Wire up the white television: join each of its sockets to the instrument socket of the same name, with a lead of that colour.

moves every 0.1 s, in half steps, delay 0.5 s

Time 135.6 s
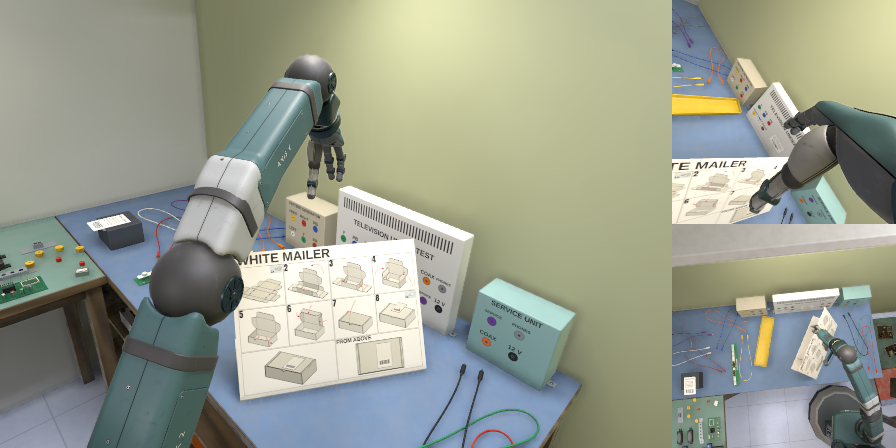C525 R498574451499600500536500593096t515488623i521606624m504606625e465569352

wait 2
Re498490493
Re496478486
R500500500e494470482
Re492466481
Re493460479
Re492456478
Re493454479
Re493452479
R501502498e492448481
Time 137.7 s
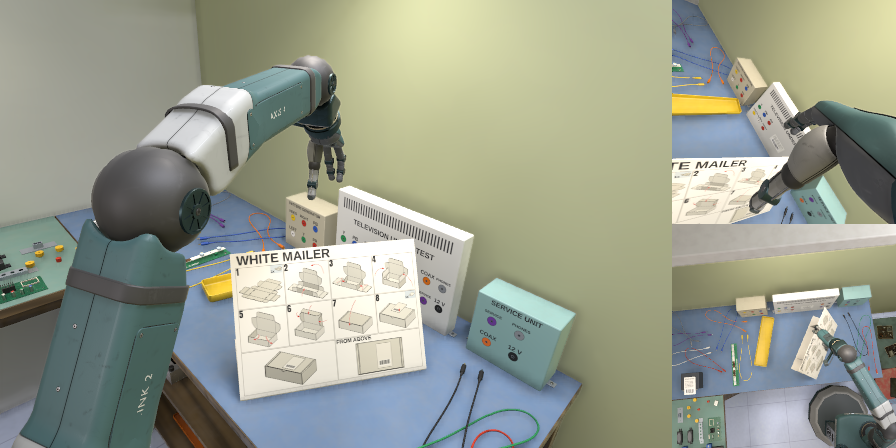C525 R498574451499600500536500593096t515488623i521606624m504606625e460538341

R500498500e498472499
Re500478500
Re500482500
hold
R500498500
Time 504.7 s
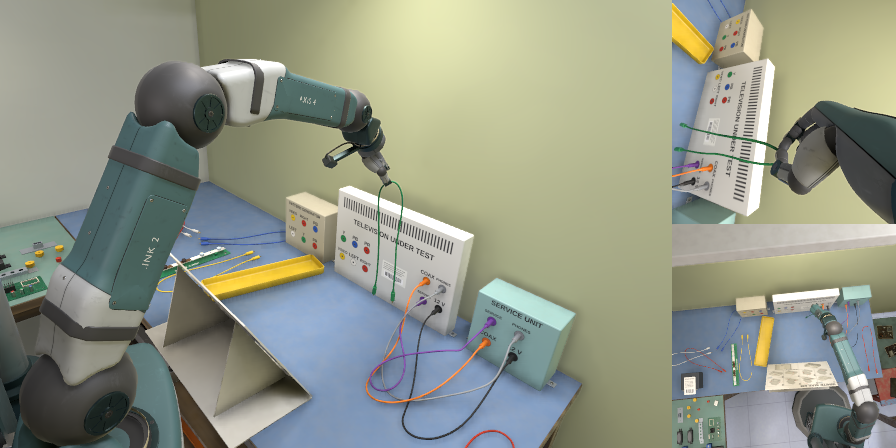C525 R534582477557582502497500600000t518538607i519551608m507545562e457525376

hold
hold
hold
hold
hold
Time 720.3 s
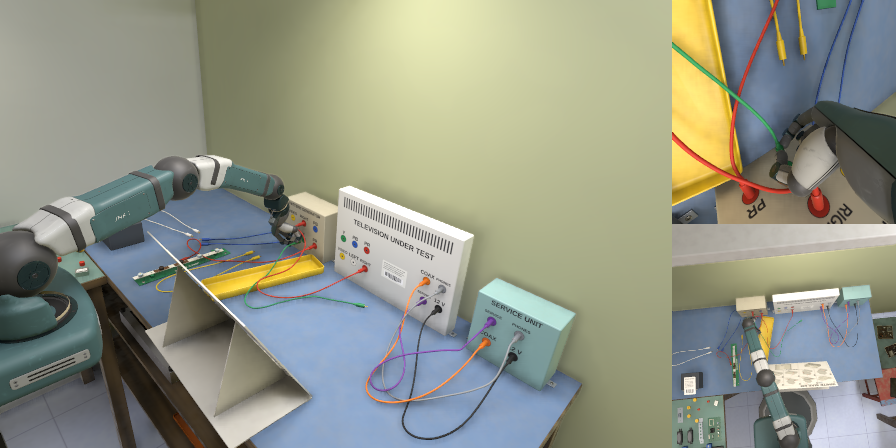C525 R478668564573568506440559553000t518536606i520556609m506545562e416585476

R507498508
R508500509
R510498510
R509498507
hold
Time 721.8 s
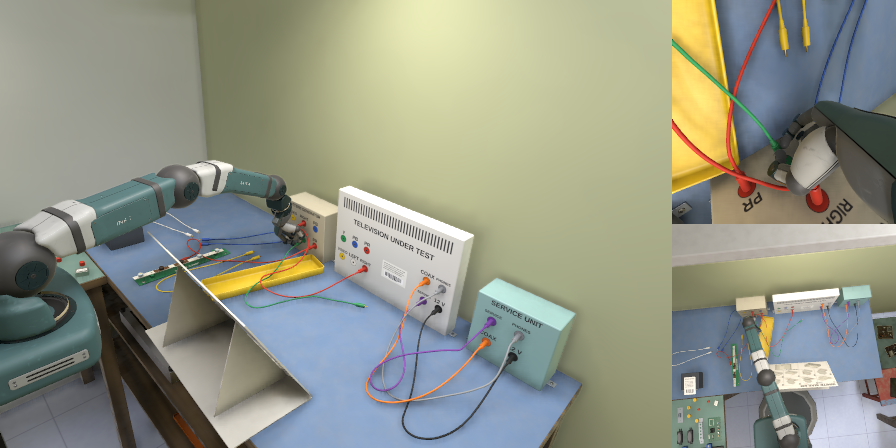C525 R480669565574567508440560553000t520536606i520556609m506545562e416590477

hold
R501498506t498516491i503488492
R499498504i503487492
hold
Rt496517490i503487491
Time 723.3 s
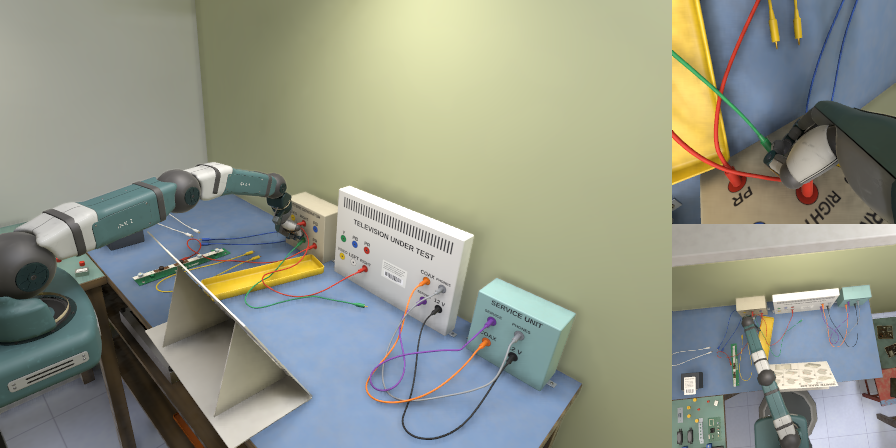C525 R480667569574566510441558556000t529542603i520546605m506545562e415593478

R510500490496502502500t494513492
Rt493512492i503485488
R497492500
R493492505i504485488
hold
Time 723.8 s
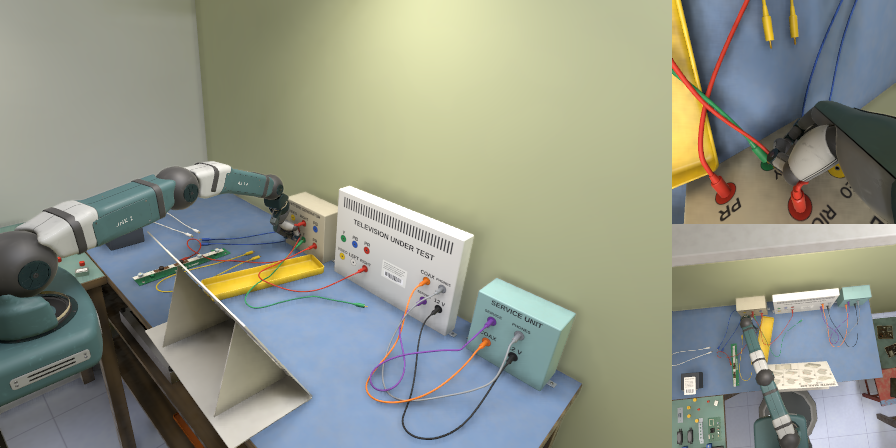C525 R479668570575565511441558556000t528548603i520548607m506545562e416592478

R493492505
hold
hold
hold
hold
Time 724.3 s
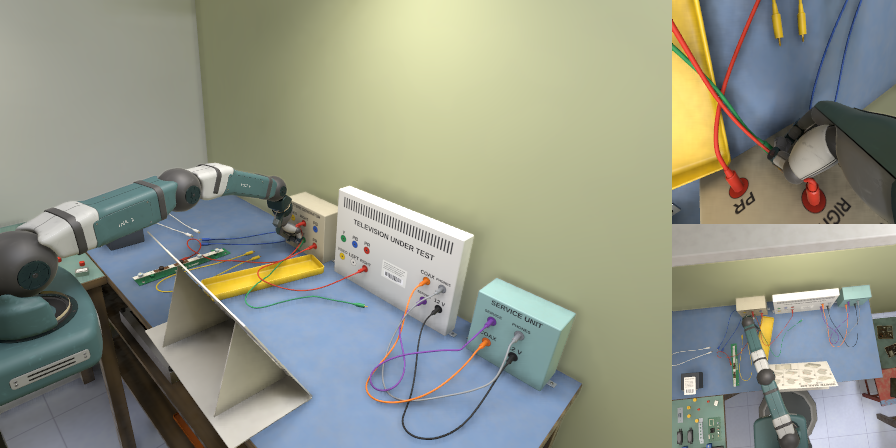C525 R481669569575566510442558557000t528549603i520548607m506545562e416592477

hold
hold
hold
hold
hold
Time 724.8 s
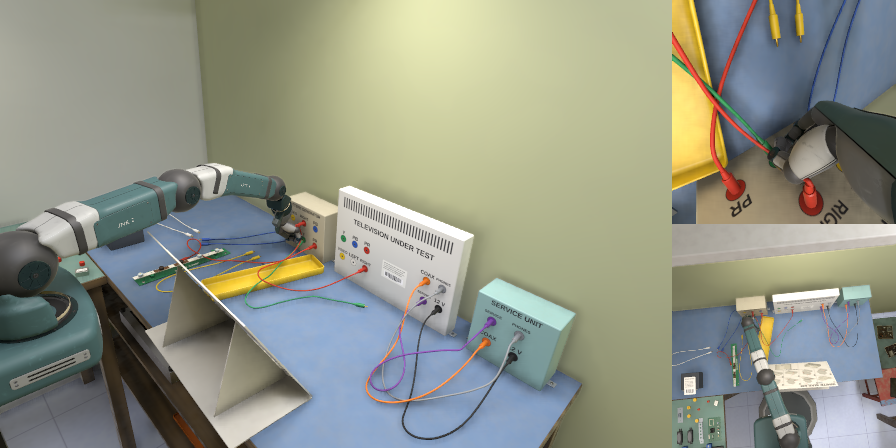C525 R480669570575566510441558556000t528549603i520548607m506545562e416592477

hold
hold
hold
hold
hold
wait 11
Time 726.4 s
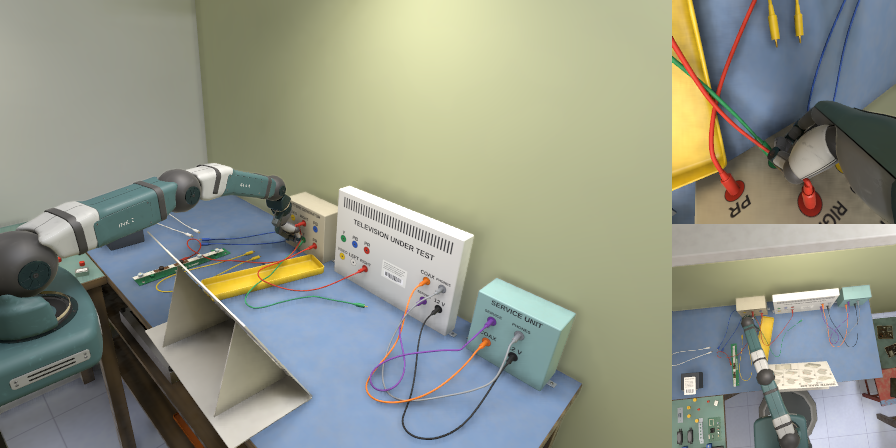C525 R480669570575566510441558556000t528549603i520548607m506545562e416592478

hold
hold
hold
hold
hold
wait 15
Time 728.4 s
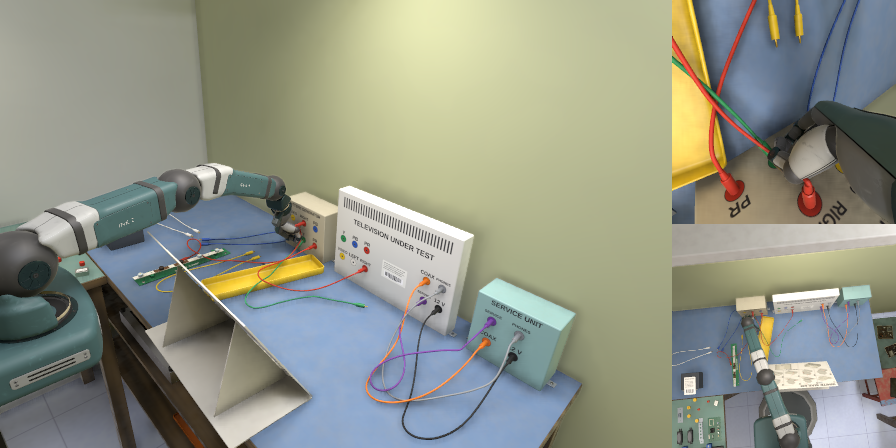C525 R480669570575566510441558556000t528549603i520548607m506545562e416592478

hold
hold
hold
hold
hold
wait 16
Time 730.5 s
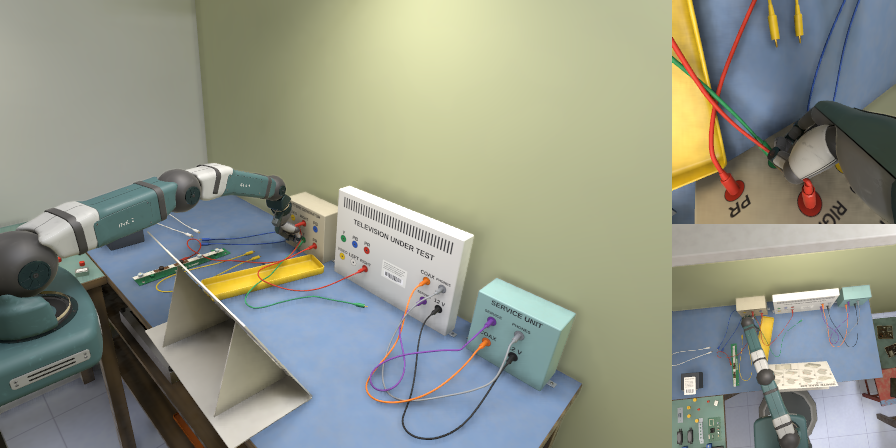C525 R480669570575566510441558556000t528549603i520548607m506545562e416592478

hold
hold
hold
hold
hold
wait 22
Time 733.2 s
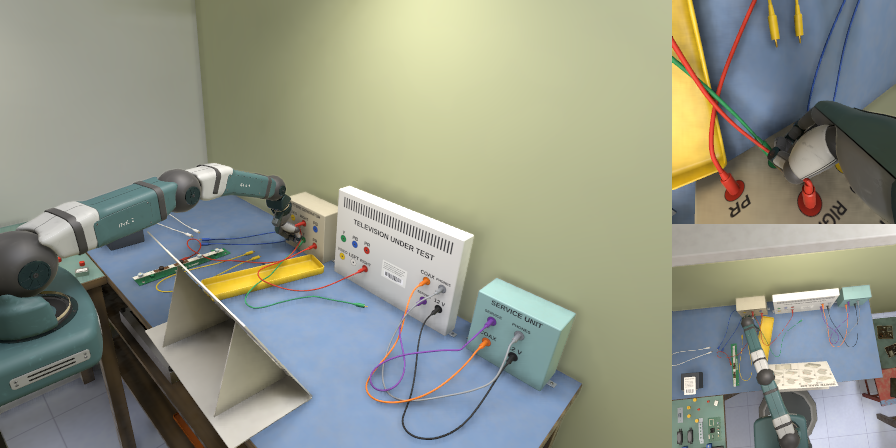C525 R480669570575566510441558556000t528549603i520548607m506545562e416592478

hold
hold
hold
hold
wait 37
R492492501t495511492
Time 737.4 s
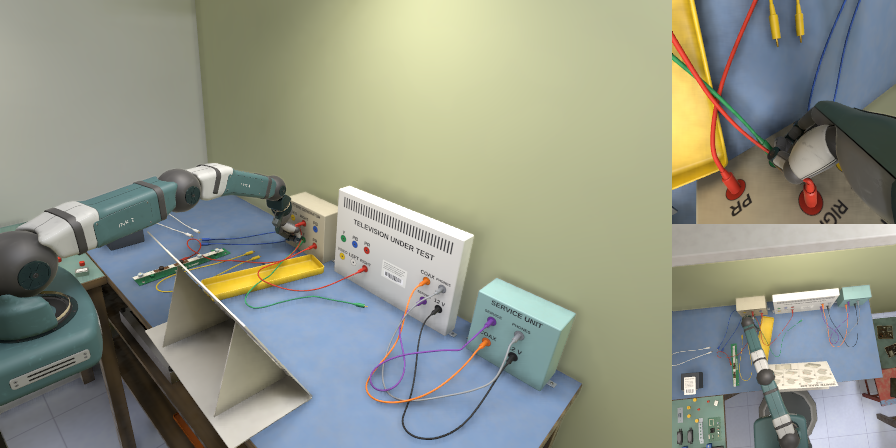C525 R480669569575566510441558556000t528549603i520548607m506545562e416592477

R487492500499498502500t494507495i502490492m500500502
R483494499t494494501i500504498m500500504
R481494498t491482503i498515501m500499510
R482494496499498502500t489478503i498515500m500499506
R484494495t491479502i498512501m500500503
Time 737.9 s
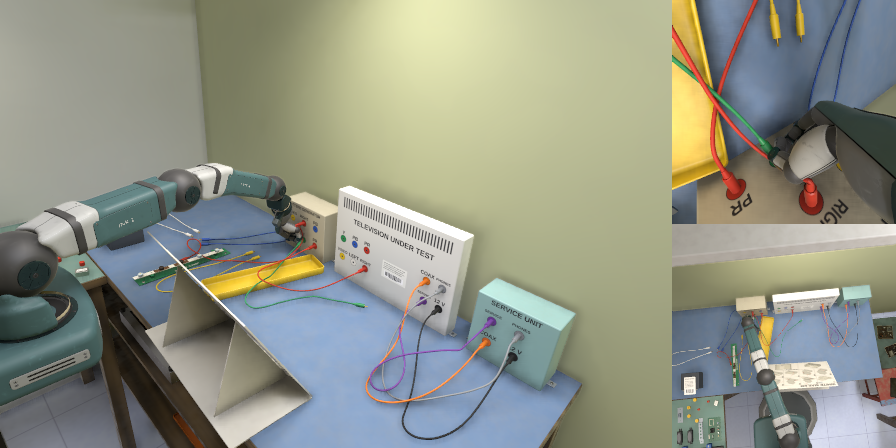C525 R480669569575566510441558556000t528549603i520548607m506545562e416591477

R484496495500498500500t493483501m500500502
R482498496t495488500
R484500498500498500500i500501500m500500504
R488500499
R494502498t502505499
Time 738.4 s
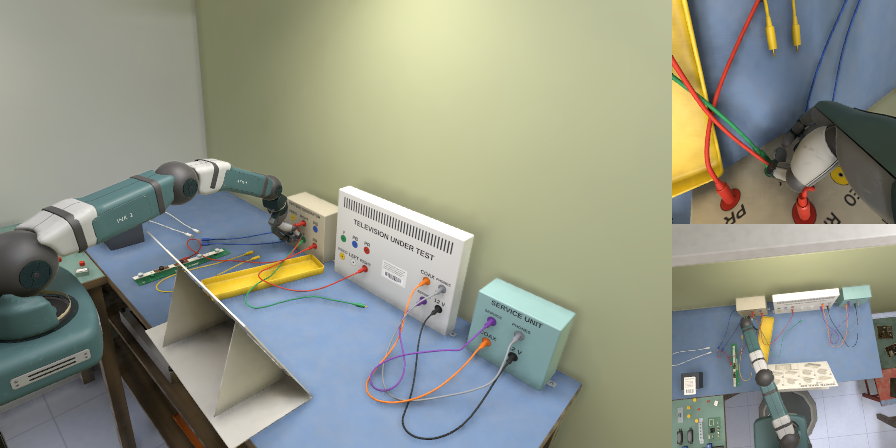C525 R476669569574566510440558555008t519531606i518564607m506544570e414587478

Rt503507500
Rt503507499
Rt502504500
R501500498501498498500
R502500494503492492500t500501501
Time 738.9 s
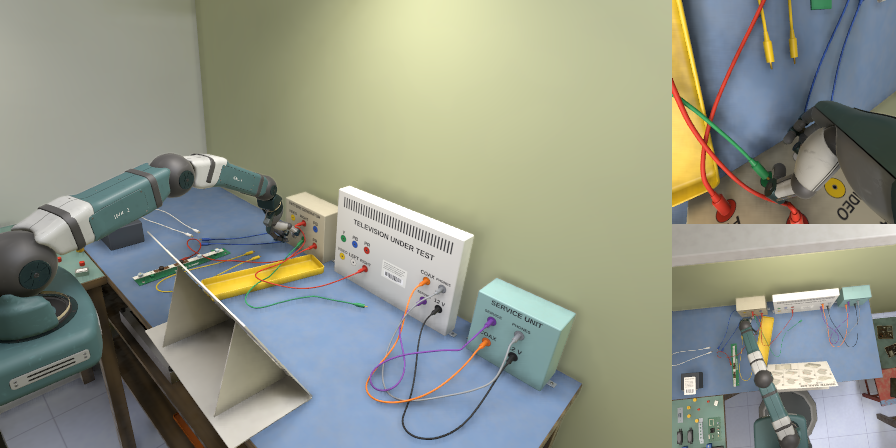C525 R473669569574566512440558554019t514521606i517566608m506544574e413583478

R503498490507484485500t500500501
R506496487509478479500
R507496485510476475500
R507496485511478473500
R507496485511478473500
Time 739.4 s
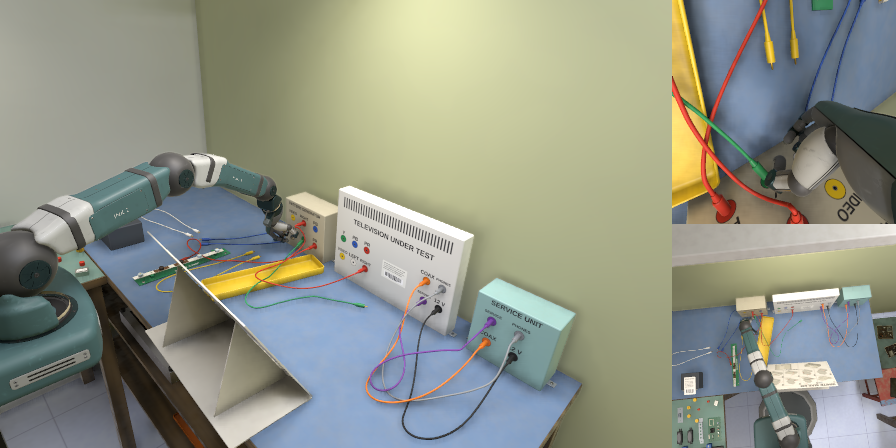C525 R473669568575564514440559553012t518528606i517566608m506544574e413581477

R508500486507482475500
R511502489506486479500
R515506494503492487500
R517508498
R517512501501502498500
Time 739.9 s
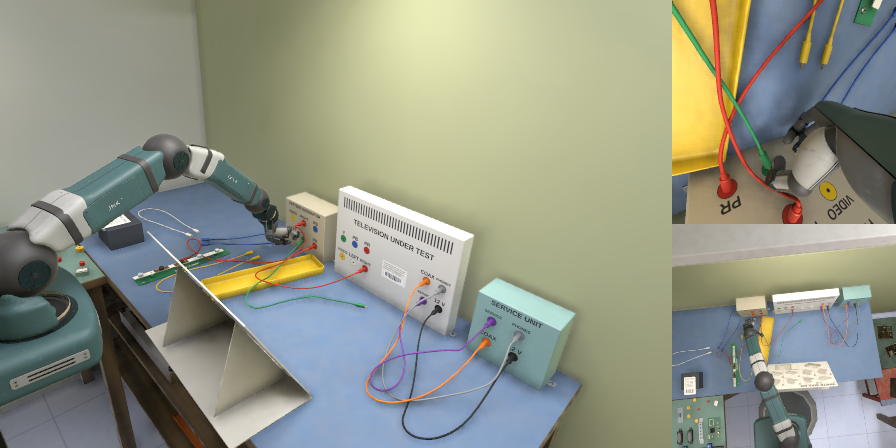C525 R475667565583543536444568547012t517528607i517566608m506544574e412570474

R516512500
R513508500
R508506499
R504504501
hold
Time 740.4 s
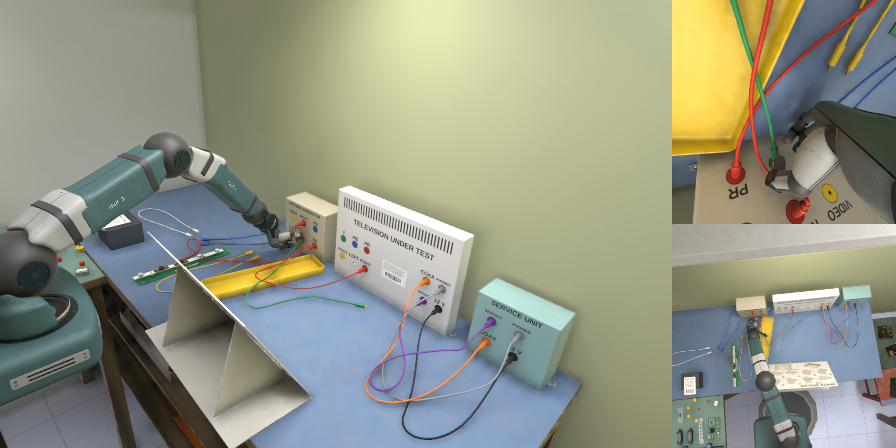C525 R479669564584533542449573546012t517528607i517566608m506544574e414572474

hold
hold
Rt500505500i500495500
hold
R502500501i501495500
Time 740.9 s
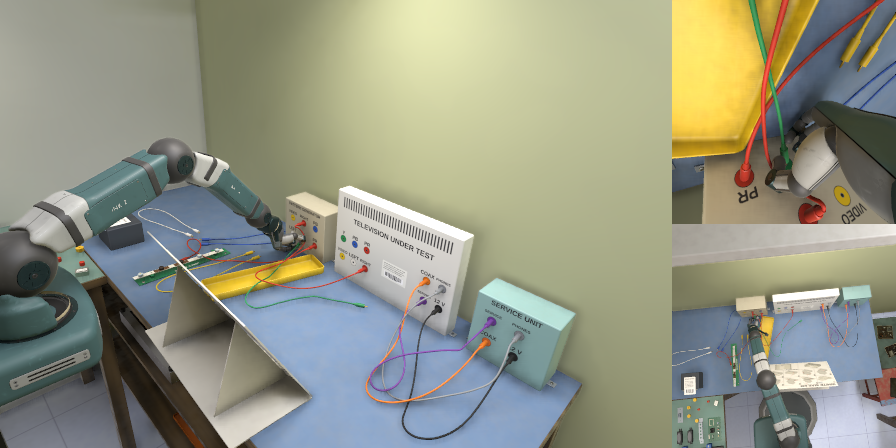C525 R481670564585533542449573546012t517528607i517566608m506544574e415574474

Ri501495500
R500500500t500501500i501495500
Rt500498500i500495500
Rt500496500i500495500
Ri500495500
Ri501495500
Ri501495499
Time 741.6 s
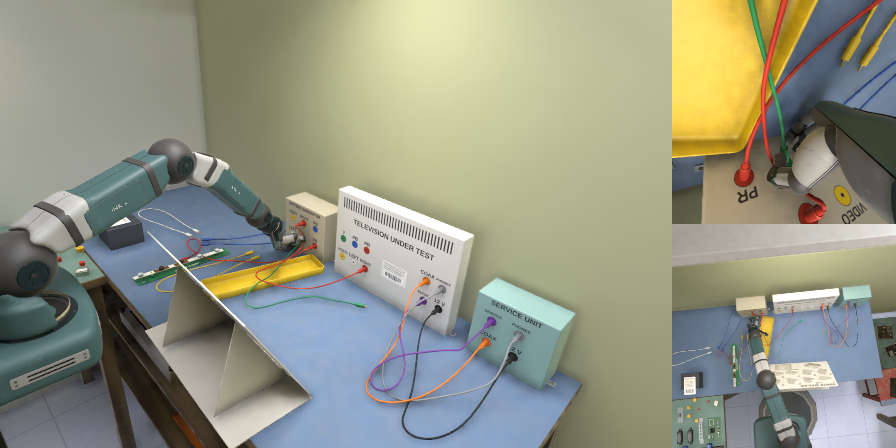C525 R481670565585533542449573546004t517533607i518560608m506544574e415574474

Rt500502499i500499499
Rt500504498i500499498m500500498
R500498500499502502500m500500497
R500498500501504506500t501503499i501497499m500500497
R499498502501508508500m500500497
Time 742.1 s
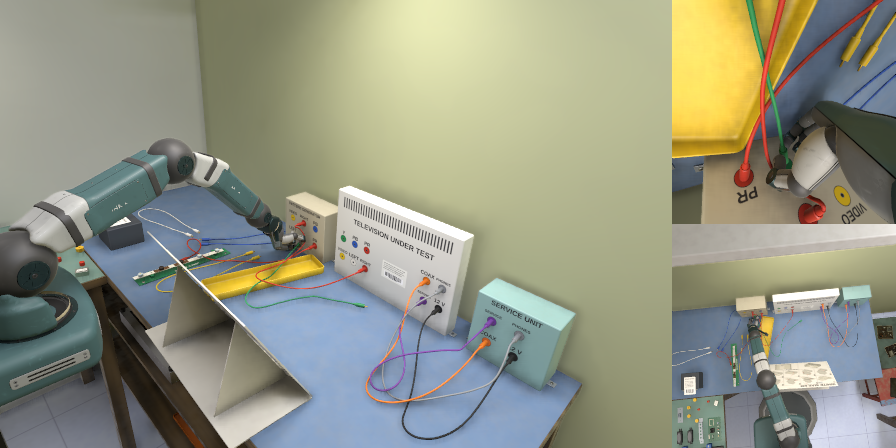C525 R481670565585533542449573546005t517529607i519553608m506544574e415574474

R498498503501510511500m500500497
R498498503501510511500t500502499i500496497m500500497
R498498503501510511500m500500497
R498496503500512513500m500500497
R500496503501510511500i501496498m500500497
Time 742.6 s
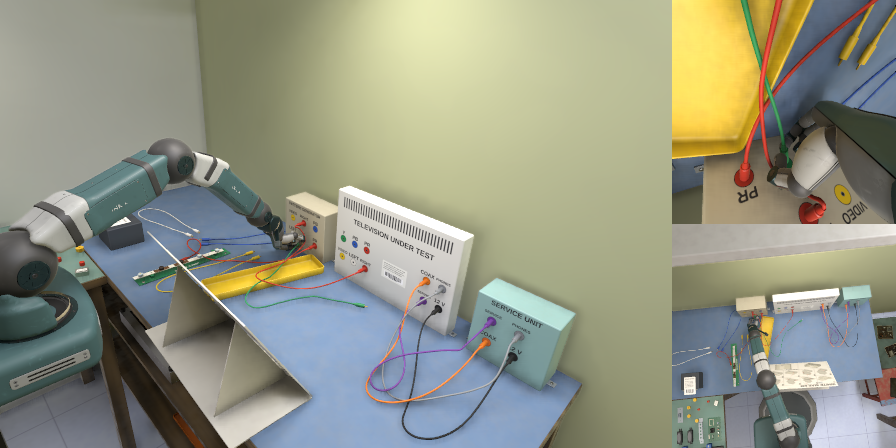C525 R481670565585535540448571547002t518532606i519553608m506544571e415574474

R500498503501510508500m500500497
R500498503501508508500i501495498m500501498
R500498503501506506500m500501498
hold
R503500502
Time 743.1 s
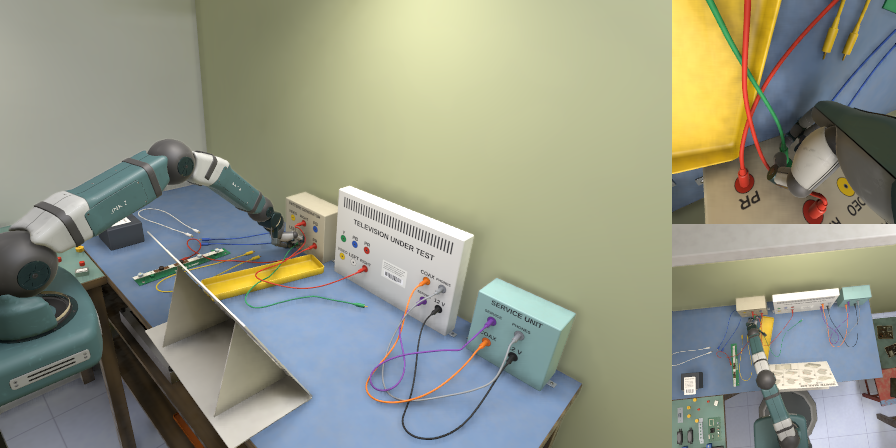C525 R480670565584544532446565553001t518532606i519553608m507544567e415575474

hold
hold
R500496503t499503498i501493496
Rt500509496i502488493m500500501
R500496503t501515492i504483488
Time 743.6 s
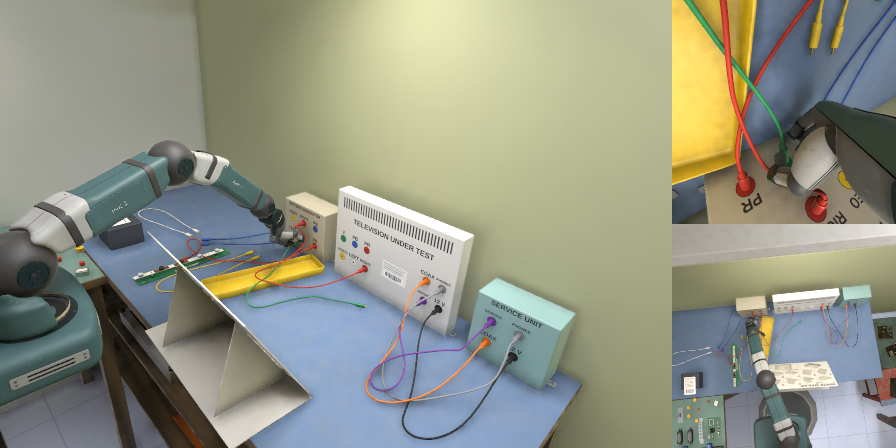C525 R480670565583548527445562557002t518533606i519553608m507545563e415575474

hold
R505496504t501515492i504481487m500500499
R508496506
R511494509i504481486
R513492510
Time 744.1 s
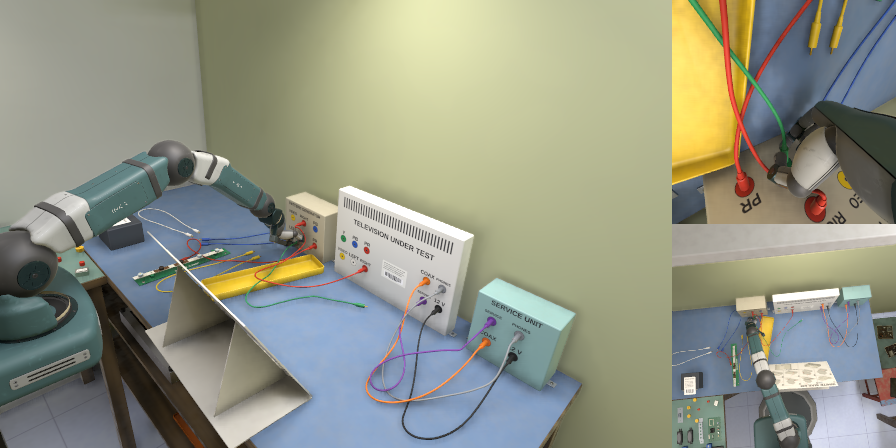C525 R480670565583548527445562557000t518534606i519553608m507545564e415575474

R513492513
R514492514
R513492513
R513490513t501516492i503483488
hold
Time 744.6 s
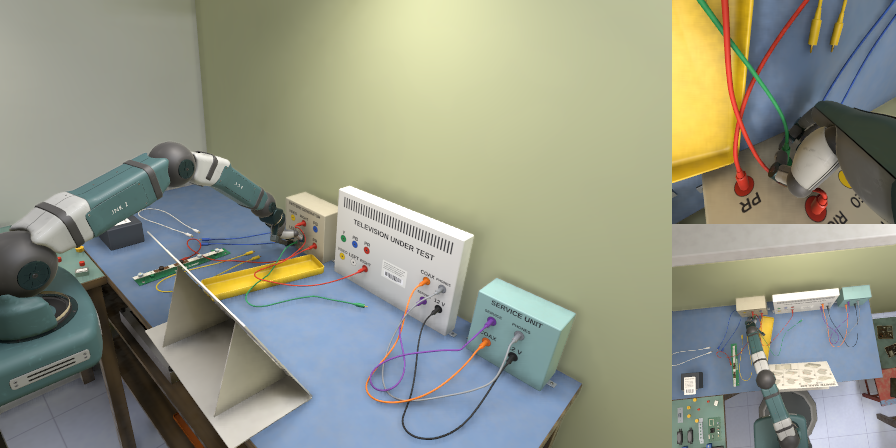C525 R480670566583549527445562556000t518535605i519552608m507545563e415577475

hold
R504494508t501515493
R498496503t500510496i501490493m500500502
R497496500t499501501i499503498m500499507
R497496500t499494502i498513500m500500508
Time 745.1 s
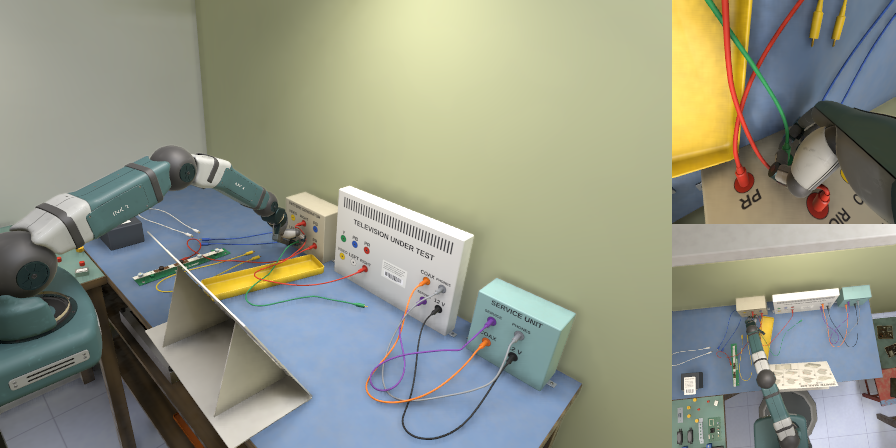C525 R482670567583549527445562556000t519535604i520552607m507545563e416578475

R492494501t499493501i498514500
R483488499500498500500t499492501i498512500m500500505
R480484497t499496500i499504500
R479484494499498502500t499499500
R480484497500496500500
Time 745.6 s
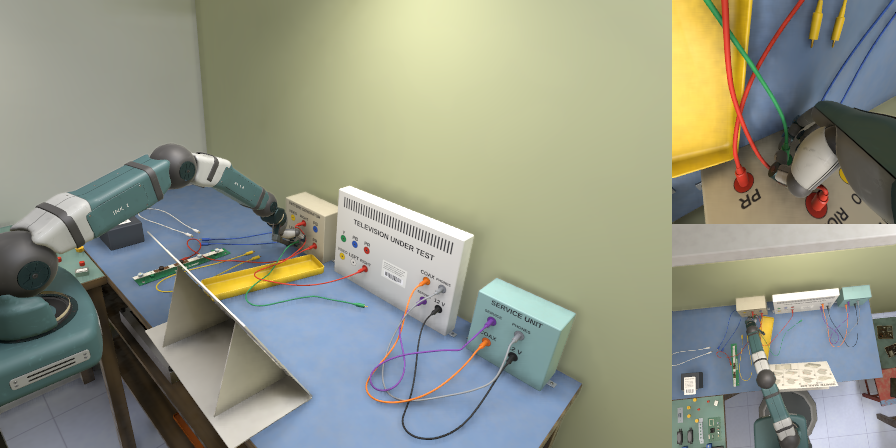C525 R481669567583548527446562557000t518535606i520555607m507544567e415577475

R481486498t500501500i500499500
R488490499
hold
hold
R510506500497498498500t500501500
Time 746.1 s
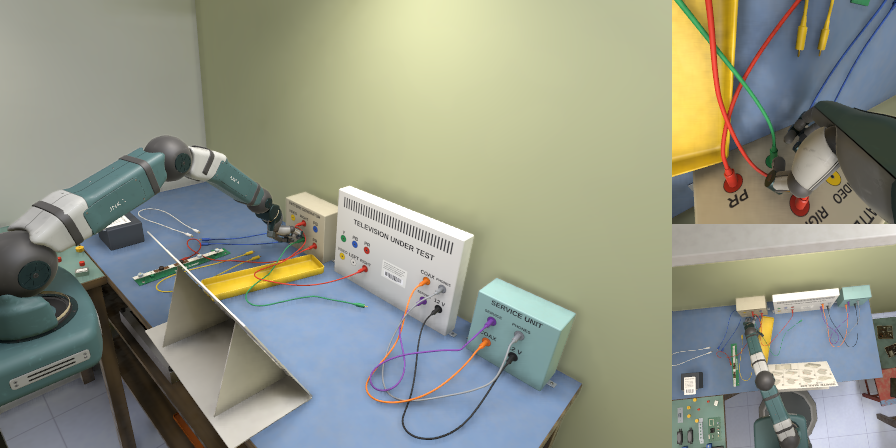C525 R476666566583549529444562556014t517527607i517567607m507544574e413571474

R518512499495496496500t500502499i500498499
R523518500495496496500t500502500i500498501
R522518502t500503499i500497499m500500499
R517514501498498499500t500499500i500500501m500500501
R514510498498500499500t501503499i501497499m500500499
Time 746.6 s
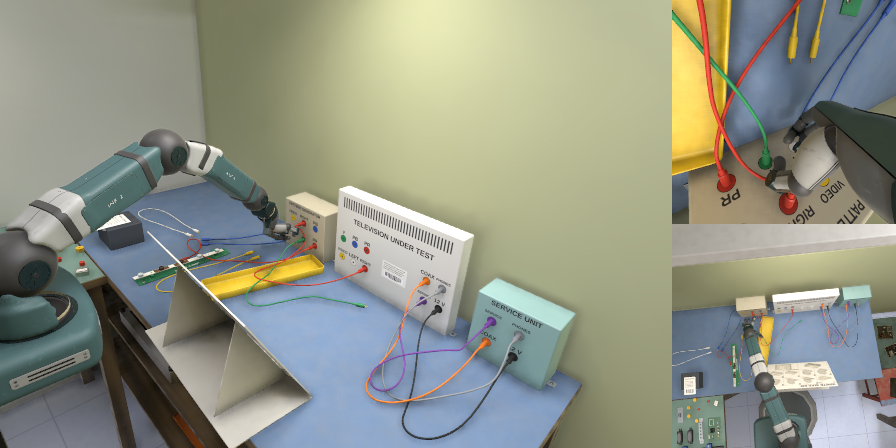C525 R474664566582548530444562555013t517528607i517566607m507544574e412570474

R508506499t500499500i500500501m500500501
R503502500
Rt500499501
hold
Rt500504500i500495499
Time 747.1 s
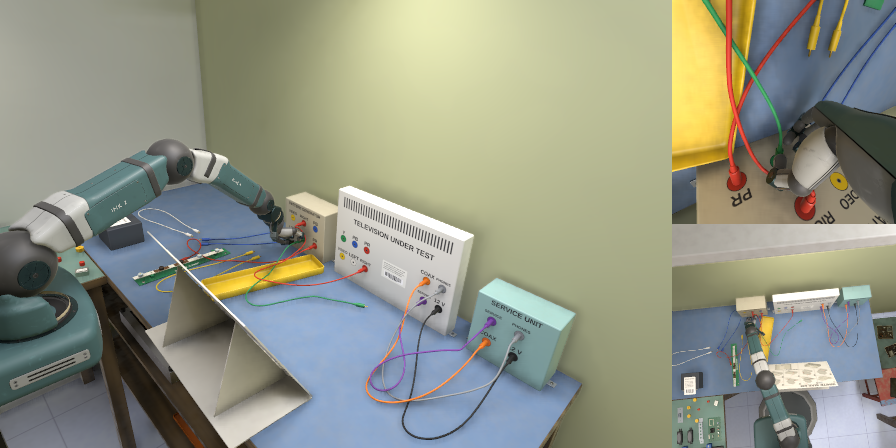C525 R480668566583547530444565551010t517530606i518564608m507544574e415576475

Rt500505500i500495500
Ri501495500
Rt500501500i501495500
R502500501t500497500i501495500
Ri500495500
Rt500501499i500499499
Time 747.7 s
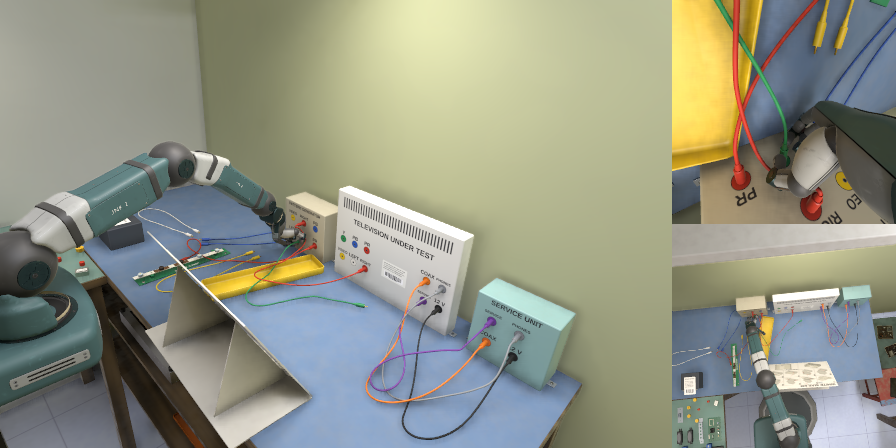C525 R480669566583547530444565551007t517531606i518562608m507544574e415576475

Rt500504498i500499498m500500497
hold
Rt500503499i500497499m500500497
Rm500500497
Rt500501500m500500497
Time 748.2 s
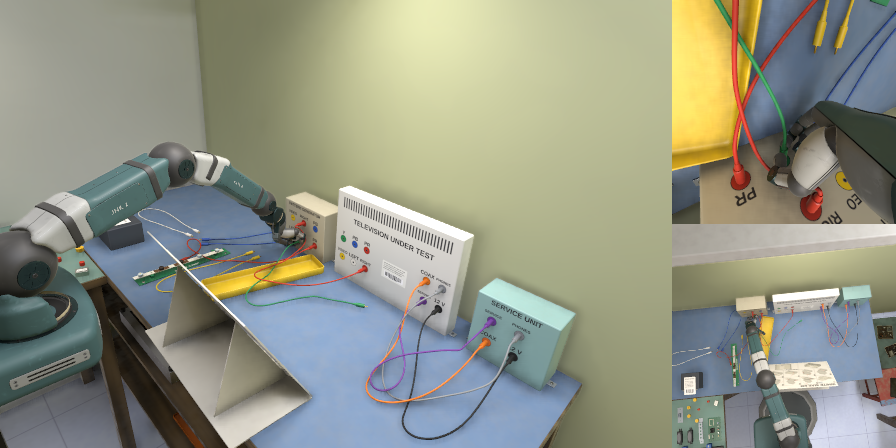C525 R480669566583547530444565551004t518531607i519555608m507544574e415576475

Rm500500497
hold
Rm500500498
hold
hold
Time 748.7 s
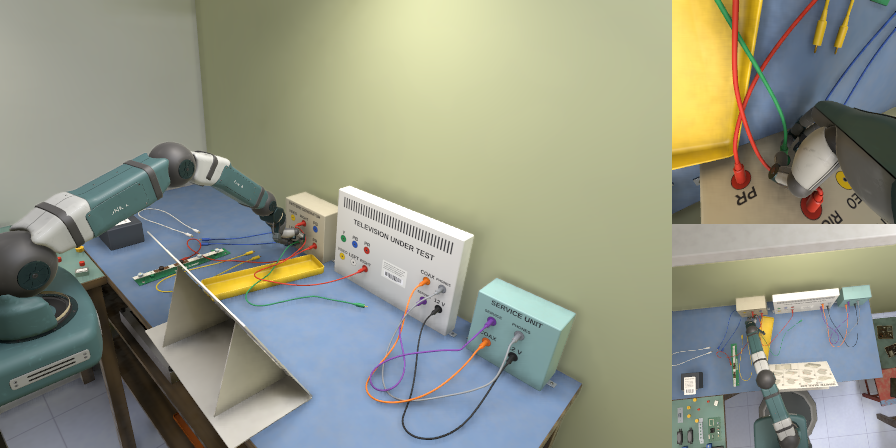C525 R481669566583547530444565552001t518534606i519556608m507544570e415576475

hold
R498500499
hold
R498500496
hold
R497500498
R497500498
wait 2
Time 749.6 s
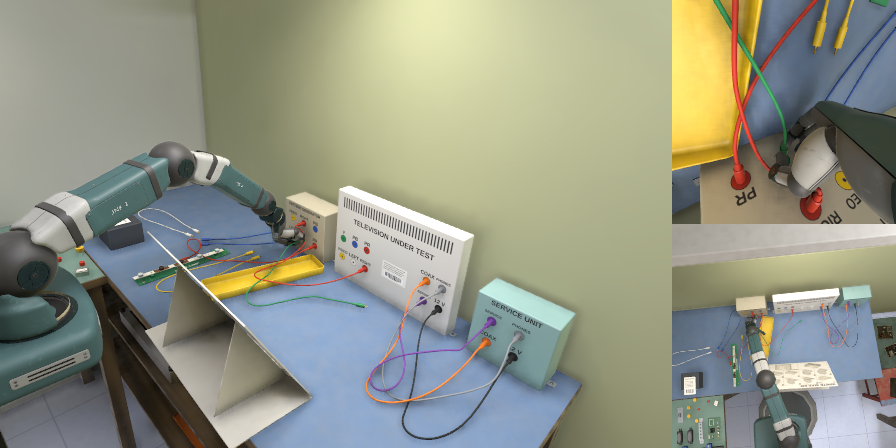C525 R480669566583547530444565552001t518534607i519556608m507544567e415576475

R498500499t500501499i500498499
R500500500t500499500i500499500
Rt500498500i500502500
R497500498t500495501i499505500
R490494497500498500500t500493499i499511499m500500502
R482488496i499509499m500499504
R480484497500498500500t500499499m499500505
R480482497500498500500i500501500m499500505
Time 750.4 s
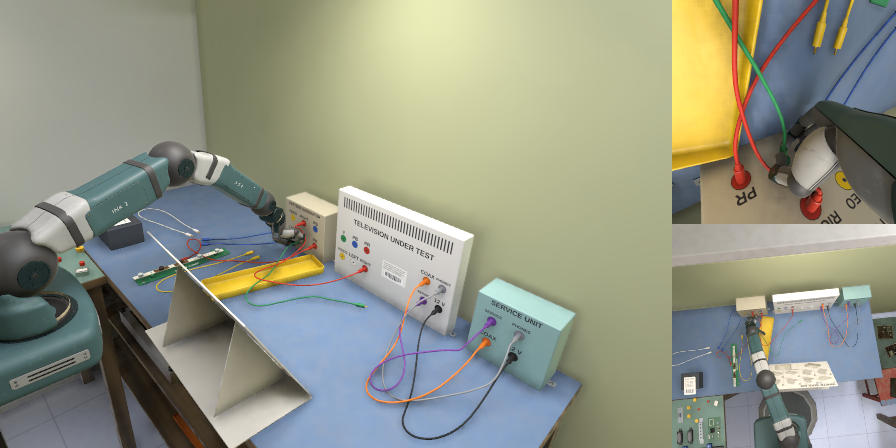C525 R480669566583547530444565551003t517532607i518557609m507544567e415576475

R480482497500498500500
R482484496500498500500m500500502
R488492499500498500500
hold
hold
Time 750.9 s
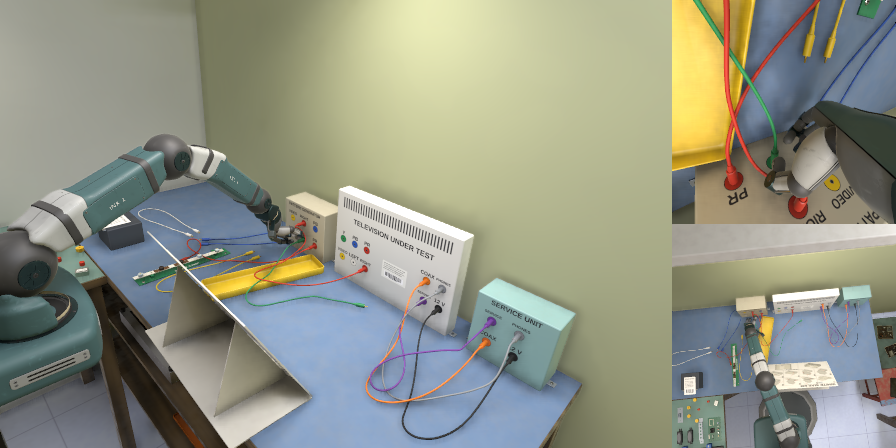C525 R476666565582547532444565551013t517527606i517567608m506544572e413570474

hold
R487482490
R472464480
R462456480502502504500
R457462489505508509500
R451482504508516516500
